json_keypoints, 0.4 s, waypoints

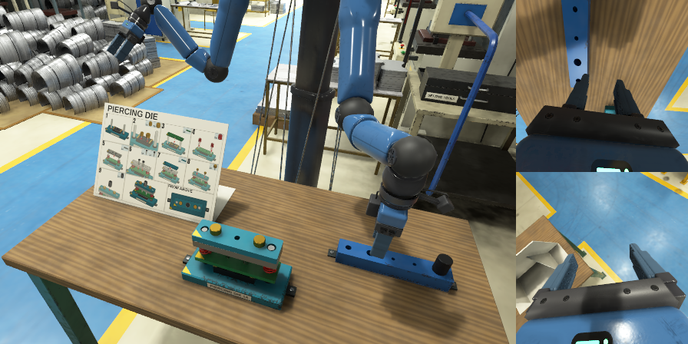R 405 -532 351, 70 -16 -70, -22 -97 0, 94. L 426 523 143, 0 0 -100, 96 30 0, 46. Base. Camera 959 608 650, -63 -52 -57, -65 76 3
{"right": {"points": [320.8, -512.8, 434.9, 417.6, -476.4, 351.6, 392.0, -587.4, 351.2]}, "left": {"points": [425.8, 523.4, 263.5, 457.6, 532.5, 143.6, 395.0, 513.1, 143.4]}, "base": [0.0, 0.0, 0.000]}

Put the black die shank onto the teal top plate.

{"right": {"points": [319.2, -510.4, 436.4, 416.1, -474.2, 353.1, 390.5, -585.3, 352.9]}, "left": {"points": [347.6, 613.5, 248.6, 369.8, 640.2, 128.6, 326.4, 585.8, 128.7]}, "base": [-0.5, 0.4, 0.000]}
